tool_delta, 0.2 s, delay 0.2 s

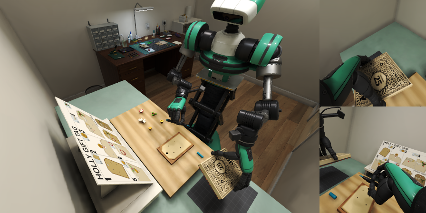R 100 528 454, 6 80 -59, -55 -47 -69, 1, tips 18 35 107, 19 56 109, 7 46 63, -10 43 56, -22 41 51. L 247 543 241, -45 89 7, -46 -30 84, 96, tips 16 24 117, 21 -111 120, 4 -110 125, -12 -111 118, -28 -106 102. Base. Camera 1543, 0 67 74, 100 0 0

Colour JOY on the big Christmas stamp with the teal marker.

R500500500500500500499t502515491i502485489m500500499r500500500l500500500 L518558480455524520500t498481506i500520505m500519502r500506503l500502501 B500500500
